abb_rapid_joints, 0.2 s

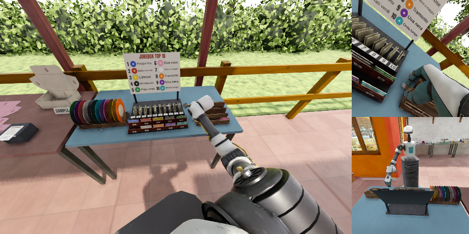R joints 17 35 92 17 -69 27, 529 -479 108, 8 -2 -100, 90 -43 8, 13, tips 15 33 124, 24 60 125, 7 61 125, -10 40 66, -21 39 59. Torso joints 355. Base. Head -32 43. Camera 77 -48 680, 60 -38 -70, -52 -85 1
MoveAbsJ [17.3,34.8,91.9,17.2,-69.4,27.1], vmax, fine, tool0;
g_MoveTo 12.9;
Set_thumb [15.1,32.7,124.4];
Set_index [23.5,60.5,125.5];
Set_middle [6.7,60.7,125.1];
Set_ring [-9.9,40.0,66.0];
Set_little [-21.1,38.9,59.4];
Set_torso [355.4];
Set_base [0.0,0.0,0.0];
Set_head [-31.5,43.0];

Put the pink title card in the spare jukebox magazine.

MoveAbsJ [11.7,45.5,91.3,26.9,-63.9,28.9], vmax, fine, tool0;
g_MoveTo 13.0;
Set_thumb [15.2,32.6,124.4];
Set_index [23.5,60.8,124.8];
Set_middle [6.7,60.8,125.1];
Set_ring [-9.9,40.0,65.9];
Set_little [-20.8,38.9,59.5];
